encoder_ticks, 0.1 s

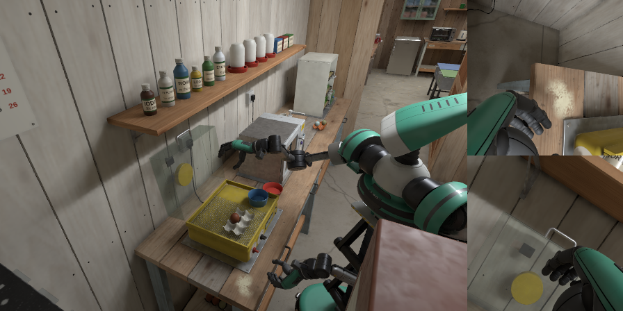R joints 54 39 -26 109 -1 -96 55, 589 -340 1258, 49 -27 -83, 61 -58 54, 66, tips 15 6 124, 21 87 125, 4 87 126, -13 88 122, -27 87 110. L joints 23 26 -36 104 35 -61 125, 514 9 955, 28 -90 -33, -48 -43 76, 34, tips 15 -22 124, 21 -72 125, 4 -71 125, -13 -72 122, -28 -74 110. Torso joints 355. Camera 841 615 1882, -24 -82 -52, -96 29 -2
2657,2494,1754,3284,2032,952,2678,66,15,6,124,21,87,125,4,87,126,-13,88,122,-27,87,110,2306,2346,1634,3233,2449,1357,3468,34,15,-22,124,21,-72,125,4,-71,125,-13,-72,122,-28,-74,110,355

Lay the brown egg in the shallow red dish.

2606,2459,1720,3311,2000,905,2717,66,15,7,125,21,87,125,4,87,125,-12,88,122,-27,89,109,2306,2346,1634,3233,2449,1358,3468,34,15,-22,124,21,-72,125,4,-71,125,-12,-72,122,-28,-74,110,355
